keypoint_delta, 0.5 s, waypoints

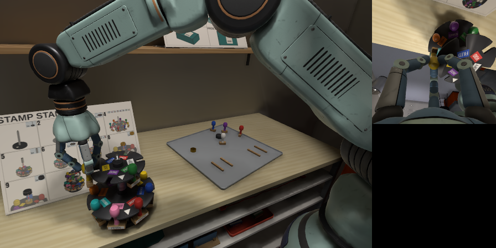R -246 299 388, 0 100 1, 99 -1 16, 19, tips 0 -18 146, 15 8 146, -15 8 146. Base. Camera 493, 1 41 91, 100 -3 0

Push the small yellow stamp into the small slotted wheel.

R517503508515499504488499499t500500500i499500499m501499499 B500500500
